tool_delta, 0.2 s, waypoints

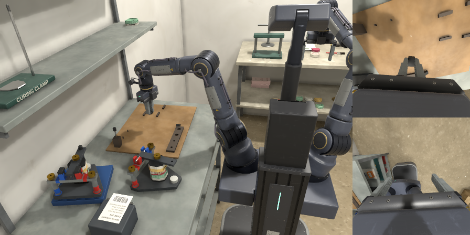R 633 488 1248, 0 100 0, 96 0 -27, 110. L -182 677 1171, 0 100 0, 55 0 83, 17. Base. Camera 799, -4 53 85, 100 7 0

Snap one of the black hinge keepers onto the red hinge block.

R500500500500500500500 L470450486501499496491 B500500500
